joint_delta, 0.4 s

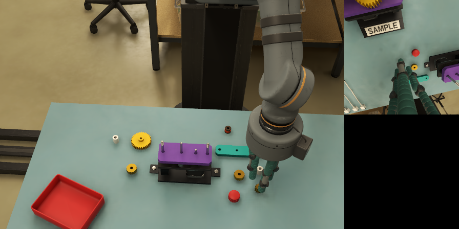R joints -1 -11 53 84 -13 51 -31, 641 94 50, 0 0 -100, 50 -86 0, 27. Torso joints 817. Base. Camera 1155 -46 857, -65 -7 -76, -8 100 -2

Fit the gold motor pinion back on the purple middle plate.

R499501540496512457512500
